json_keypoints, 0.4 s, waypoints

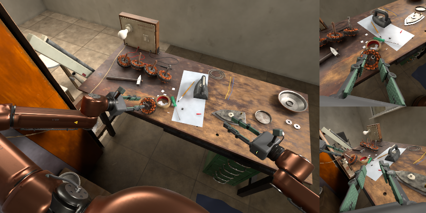R 636 -106 185, 48 84 -26, 87 -50 0, 43. L 582 352 144, 70 -31 -64, -60 -74 -30, 39. Camera 159 31 847, 52 25 -82, 43 -91 0
{"right": {"points": [577.9, -206.3, 216.1, 608.8, -90.3, 185.1, 663.0, -121.6, 185.1]}, "left": {"points": [497.9, 389.6, 221.5, 564.2, 330.5, 135.7, 599.5, 373.9, 153.1]}}

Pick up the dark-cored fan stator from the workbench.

{"right": {"points": [577.9, -206.4, 216.2, 608.7, -90.3, 185.2, 663.0, -121.6, 185.2]}, "left": {"points": [525.7, 375.9, 195.5, 592.4, 317.2, 109.7, 627.4, 360.9, 127.1]}}
